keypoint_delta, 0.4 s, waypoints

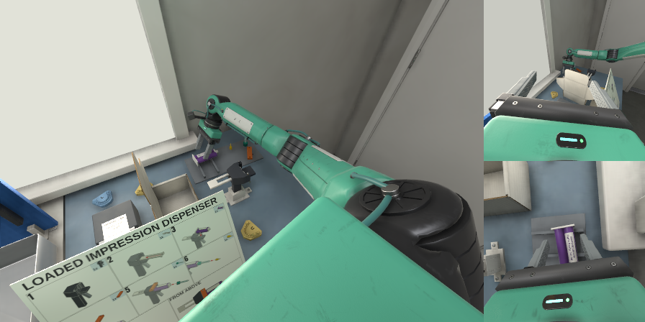R -164 631 649, -38 87 -31, -55 5 83, 64. L -474 263 172, 50 17 85, 83 17 -53, 110. Base. Head -40 47. Camera 697, 0 73 69, 100 0 0

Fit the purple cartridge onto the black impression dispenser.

R501532503499496494499499494 L500500500500500500500500500 B500500500
